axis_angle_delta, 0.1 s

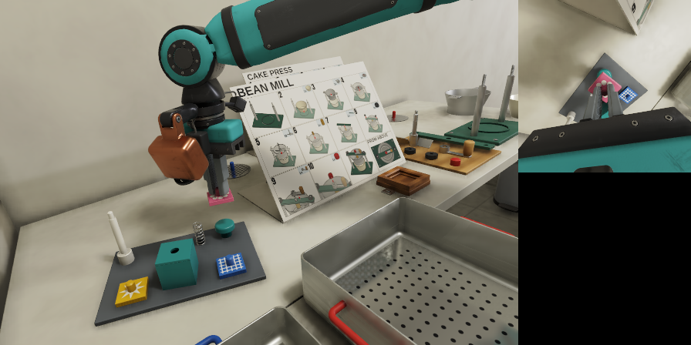R 788 -139 112, 0 0 -100, -90 43 0, 11. Camera 712 349 343, 0 -92 -40, -99 5 -11

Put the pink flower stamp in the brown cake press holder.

position: -6.2 -1.9 0.1; rotation: 0.01 0.01 1.00 2.5; gripper: 0.0
